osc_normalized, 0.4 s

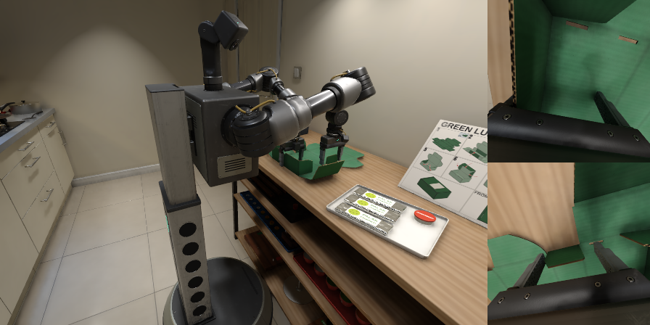R 580 -59 50, 1 -1 -100, -100 3 -1, 92. L 456 75 13, 2 0 -100, 100 -2 2, 103. Base. Camera -210 -781 499, 39 82 -42, 90 -43 -1

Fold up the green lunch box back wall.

[-0.163, 0.005, 0.163, 0.000, 0.000, 0.000, -0.64, 0.000, 0.000, 0.000, 0.000, 0.000, 0.000, -0.88, 0.000, 0.000, 0.000]
